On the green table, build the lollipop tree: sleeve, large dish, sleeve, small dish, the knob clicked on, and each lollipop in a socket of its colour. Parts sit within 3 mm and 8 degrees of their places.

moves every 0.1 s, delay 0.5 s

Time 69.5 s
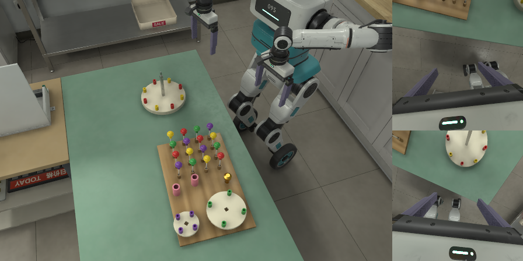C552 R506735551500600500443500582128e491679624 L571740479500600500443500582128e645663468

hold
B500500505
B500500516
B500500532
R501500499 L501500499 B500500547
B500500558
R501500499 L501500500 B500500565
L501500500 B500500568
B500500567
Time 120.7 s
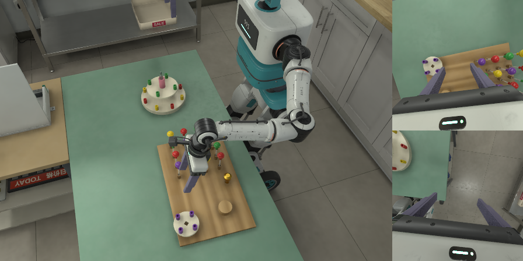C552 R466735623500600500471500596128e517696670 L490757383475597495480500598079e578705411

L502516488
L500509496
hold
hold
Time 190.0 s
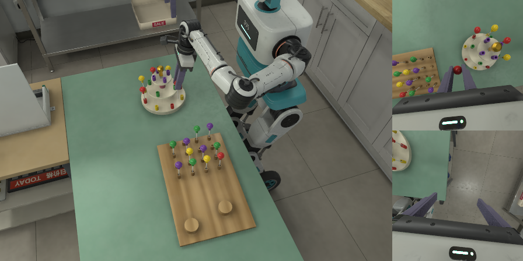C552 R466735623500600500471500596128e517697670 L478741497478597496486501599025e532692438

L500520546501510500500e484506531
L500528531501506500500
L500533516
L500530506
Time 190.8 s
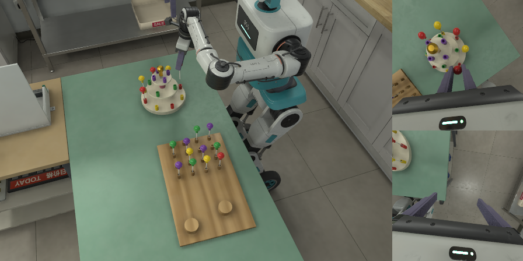C552 R466735623500600500471500596128e517696670 L479755534479598504521500598025e518698460

hold
L499501499500501501500
L499503499
L500507499
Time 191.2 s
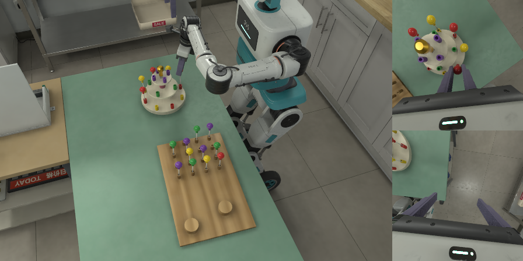C552 R466735623500600500471500596128e517696670 L479759534479598505521500598025e518701460

L501509499
L501510500
L501510500
L500508500
L500506500
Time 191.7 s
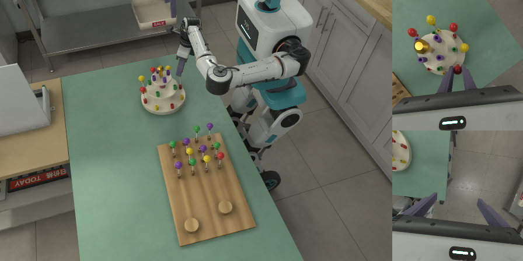C552 R466735623500600500471500596128e517696670 L479761533478597505522500598025e518702459

hold
hold
L500500500
hold
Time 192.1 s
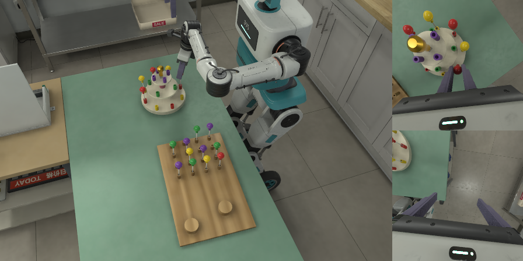C552 R466735623500600500471500596128e517696670 L479765533478597505522500598025e518704459

L500500500500500500515
hold
hold
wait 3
L500499500
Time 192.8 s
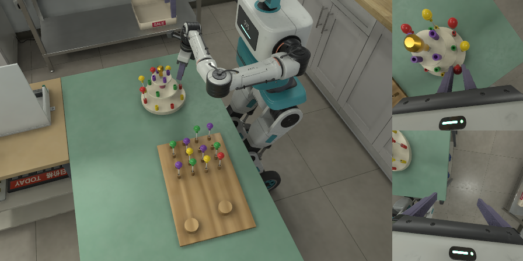C552 R466735623500600500471500596128e517696670 L479766534478597505522500598025e518705459

L500493500
L500486500
L500479499
L501476496e502483497
L504477484500498500500e506484488
L507480471500496500500
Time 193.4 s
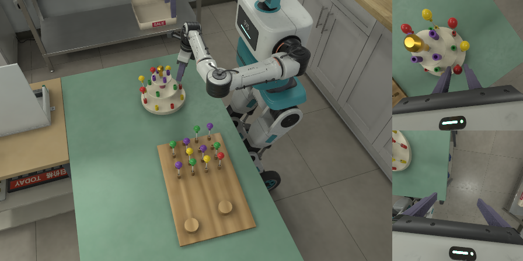C552 R466735623500600500471500596128e517696670 L479765534478597505522500598040e518704459

L510487459500494500500
L512493452500491500500
L513497449500487500500
L513500448500485500500
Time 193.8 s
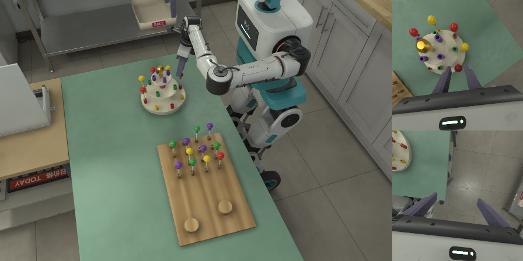C552 R466735623500600500471500596128e517696670 L480756532478597505522500598040e519698457

L513500450500484500500
L512500452499483500500e529500471
L511500454499482500500e528497476
L511500456499482500500
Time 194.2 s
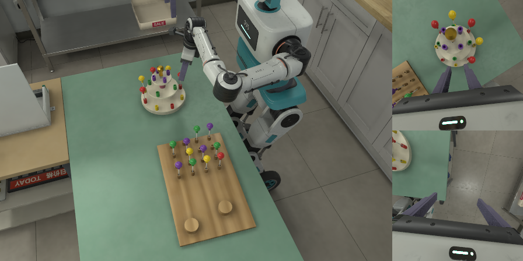C552 R466735623500600500471500596128e517696670 L484751513477597503510500600040e529698440

L511500457499483500500
L511500458500483500500
L511501458500482500500
L511501457499482500500
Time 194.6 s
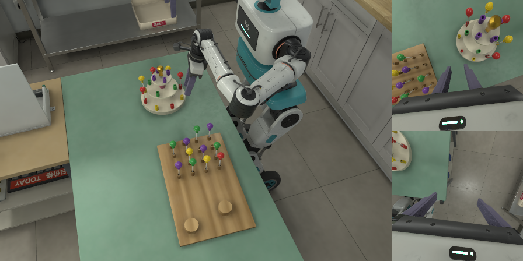C552 R466735623500600500471500596128e517696670 L490751491476597497485500599040e542698427

L511500456499483500500
L512500454499483500500
L513500452499483500500
L513500450499483500500e533499491
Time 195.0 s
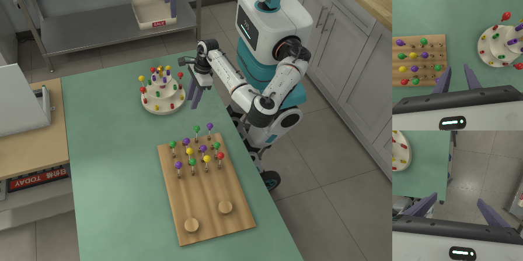C552 R466735623500600500471500596128e517696670 L494751472477597490459499591040e555699418

L513501449499485500500
L513503450499488500500
L512508453500491500500
L510512459500494500500
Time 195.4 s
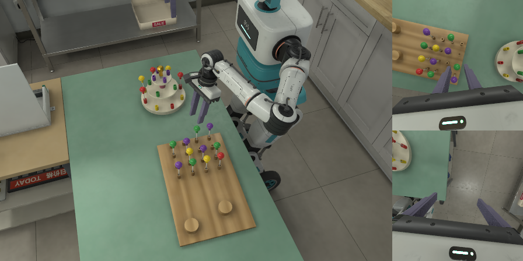C552 R466735623500600500471500596128e517696670 L500751449481597483434500575040e569701413

L507515473499497500500
L504515487
L501509496
L500503499
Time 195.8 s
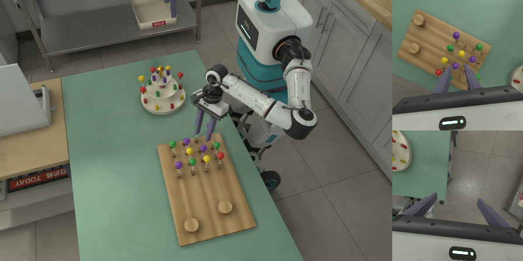C552 R466735623500600500471500596128e517696670 L506753427484597480421500561040e583702410

hold
hold
L500506500500499500500
L500513500
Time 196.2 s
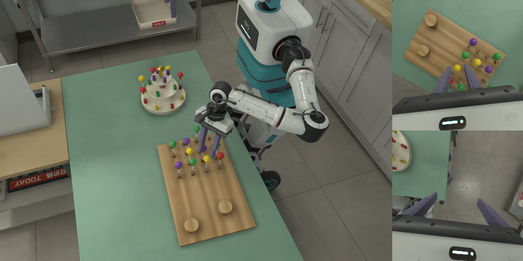C552 R466735623500600500471500596128e517696670 L508758420485597479419500559040e589703410

L501517501
L501517500
L500516500
L500514500
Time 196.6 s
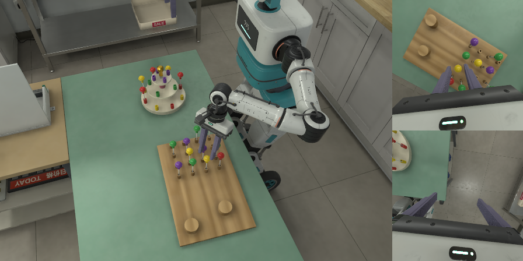C552 R466735623500600500471500596128e517696670 L508759420485597479419500558040e588703410

L500508500
L500502500
hold
L500500500500500500479
